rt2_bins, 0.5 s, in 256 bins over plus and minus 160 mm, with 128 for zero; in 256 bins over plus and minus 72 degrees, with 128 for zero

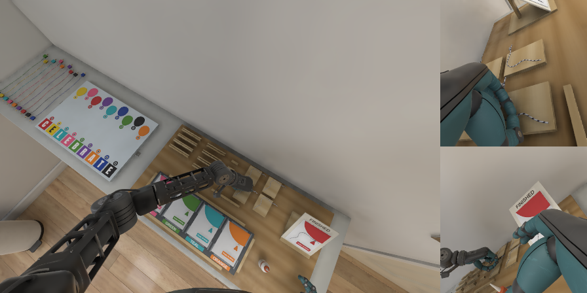R -23 -251 145, 63 76 -13, 77 -64 -1, 96, tips 16 -12 123, 24 106 124, 6 106 126, -10 40 66. L 336 -96 18, 0 -3 -100, 13 99 -3, 0, tips 18 -38 105, 19 -51 106, 6 -43 69, -10 -40 61. Base. Head 3 69. Camera 216 2 874, 36 2 -93, 4 -100 0

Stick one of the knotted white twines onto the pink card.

0 128 128 128 128 128 128 0 128 128 128 128 128 128 128 128 128 128 128 128 127 141 142 128 128 128 255 128 128 128 128 128 128 128 127 125 128 127 125 128 128 128 128 128
